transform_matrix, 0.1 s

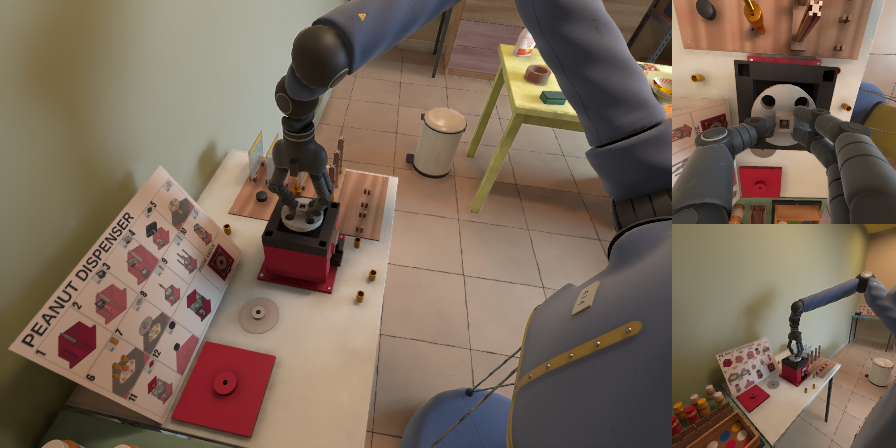R 719 -58 191, -2 1 -100, -96 -28 2, 19, tips 0 -21 176, 15 20 178, -15 20 178. Base. Camera 402 451 788, 28 -61 -74, -89 -46 5
matrix: 0.276 -0.961 -0.023 0.719 -0.961 -0.277 0.006 -0.058 -0.012 0.021 -1.000 0.191; gripper: 0.019; thumb: 0.000 -0.021 0.176; index: 0.015 0.020 0.178; middle: -0.015 0.020 0.178
base: 0.000 0.000 0.000

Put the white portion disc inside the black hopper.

matrix: 0.277 -0.961 -0.023 0.719 -0.961 -0.277 0.006 -0.058 -0.012 0.020 -1.000 0.186; gripper: 0.004; thumb: 0.000 -0.013 0.173; index: 0.015 0.014 0.175; middle: -0.015 0.014 0.176
